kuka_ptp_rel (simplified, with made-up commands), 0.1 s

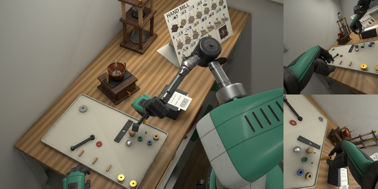R joints 131 57 -106 132 72 -107 95, 438 -231 962, -12 -22 -97, 85 -52 1, 1, tips 15 36 124, 16 59 125, 6 44 64, -10 41 57, -21 41 52. L joints 66 48 -43 94 114 -57 -35, 564 86 968, 1 -55 -83, -41 76 -51, 16, tips 15 -32 124, 21 -62 125, 4 -62 125, -13 -63 122, -28 -65 109. Torso joints 176. Base. Camera 256 473 2004, 16 -61 -78, -97 -25 -1

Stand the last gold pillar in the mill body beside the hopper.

R: PTP_REL {A1 1.46, A2 1.98, A3 -0.66, A4 -2.49, A5 -0.65, A6 1.16, A7 -4.76}
R: GRIP(0.0)
L: PTP_REL {A1 -0.18, A2 0.00, A3 -0.01, A4 -0.07, A5 0.05, A6 0.04, A7 -0.18}
L: GRIP(15.7)
SET_torso({t1 0.9})
